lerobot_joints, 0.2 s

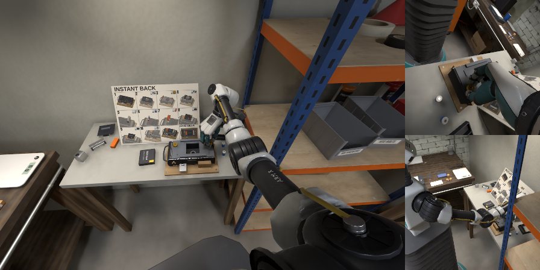R joints 51 18 48 47 -113 -105, 528 -304 939, 0 0 -100, -24 97 0, 14, tips 15 32 124, 24 60 125, 6 61 125, -10 40 63, -21 39 58. Torso joints 433. Base. Head -26 46. Camera 68 -39 1537, 62 -30 -72, -44 -90 0
{"j1.pos": 50.8, "j2.pos": 17.5, "j3.pos": 48.4, "j4.pos": 47.1, "j5.pos": -113.4, "j6.pos": -105.2, "grip.pos": 15, "thumb_x.pos": 15.1, "thumb_y.pos": 31.6, "thumb_z.pos": 123.6, "index_x.pos": 24.3, "index_y.pos": 60.5, "index_z.pos": 125.3, "middle_x.pos": 5.9, "middle_y.pos": 61.4, "middle_z.pos": 124.8, "ring_x.pos": -9.7, "ring_y.pos": 40.0, "ring_z.pos": 63.4, "little_x.pos": -20.9, "little_y.pos": 39.4, "little_z.pos": 57.6, "t1.pos": 432.6, "forward.pos": 0.0, "left.pos": 0.0, "turn_left.pos": 0.0, "pan.pos": -25.8, "tilt.pos": 45.7}

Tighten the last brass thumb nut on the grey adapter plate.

{"j1.pos": 41.6, "j2.pos": 21.0, "j3.pos": 64.0, "j4.pos": 54.8, "j5.pos": -106.6, "j6.pos": -84.2, "grip.pos": 0, "thumb_x.pos": 16.1, "thumb_y.pos": 42.6, "thumb_z.pos": 120.6, "index_x.pos": 23.0, "index_y.pos": 54.1, "index_z.pos": 123.5, "middle_x.pos": 5.9, "middle_y.pos": 55.4, "middle_z.pos": 122.8, "ring_x.pos": -9.7, "ring_y.pos": 40.0, "ring_z.pos": 60.4, "little_x.pos": -20.4, "little_y.pos": 39.3, "little_z.pos": 56.4, "t1.pos": 432.6, "forward.pos": 0.0, "left.pos": 0.0, "turn_left.pos": 0.0, "pan.pos": -25.8, "tilt.pos": 45.7}
